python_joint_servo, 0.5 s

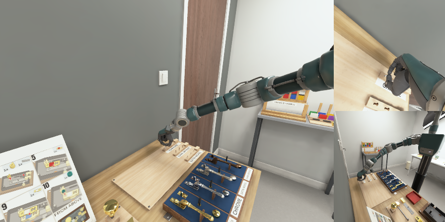R joints 58 43 -84 52 54 -31 37, 675 -366 26, -1 -6 -100, 99 -15 0, 0, tips 17 37 107, 20 52 108, 6 44 69, -10 40 62, -21 40 56. Torso joints 876. Base. Camera 302 313 484, 45 -84 -30, -88 -48 1
arm.servo_j([1.013, 0.746, -1.464, 0.905, 0.938, -0.546, 0.643])
arm.gripper.move(0.000)
arm.move_thumb(0.017, 0.037, 0.107)
arm.move_index(0.020, 0.052, 0.108)
arm.move_middle(0.006, 0.044, 0.069)
arm.move_ring(-0.010, 0.040, 0.062)
arm.move_little(-0.021, 0.040, 0.056)
torso.move(0.876)
base.move(0.000, 0.000, 0.000)

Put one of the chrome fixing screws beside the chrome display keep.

arm.servo_j([1.056, 0.844, -1.468, 1.118, 0.848, -0.665, 0.792])
arm.move_thumb(0.018, 0.040, 0.106)
arm.move_index(0.020, 0.050, 0.107)
arm.move_ring(-0.010, 0.040, 0.061)
